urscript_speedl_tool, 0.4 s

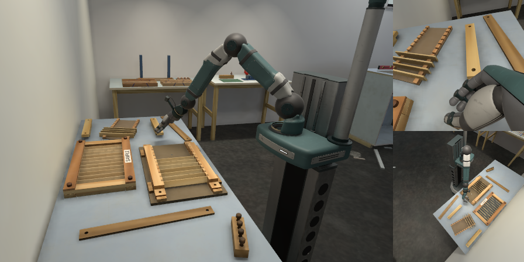R -184 525 1303, -68 65 -33, -5 40 91, 13, tips 16 33 125, 22 60 126, 4 62 126. Base. Camera 617, 2 37 93, 100 -5 0

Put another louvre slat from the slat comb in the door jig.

speedl(in_tool([0.131, 0.191, 0.016, -0.13, 0.02, -0.03]), a=5)
rq_move(220)
set_thumb([0.000, 0.000, 0.000])
set_index([0.000, 0.000, 0.000])
set_middle([0.000, 0.000, 0.000])
set_base([0.000, 0.000, 0.000])
